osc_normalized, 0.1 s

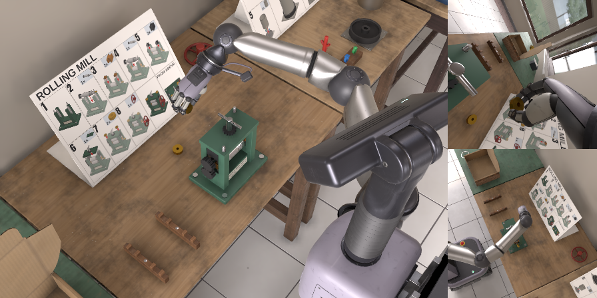R 592 -160 228, 26 9 -96, 4 99 10, 23, tips 13 22 104, 18 57 105, 4 57 105, -10 52 102. Base. Camera -21 465 1241, 37 -46 -81, -78 -62 0

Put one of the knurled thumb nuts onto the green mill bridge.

[-0.094, -0.122, 0.021, -0.036, 0.084, 0.117, 0.80, 0.000, 0.000, 0.000, 0.000, 0.000, 0.000, 0.000, 0.000, 0.000, 0.000, 0.000, 0.000, 0.000, 0.000, 0.000]
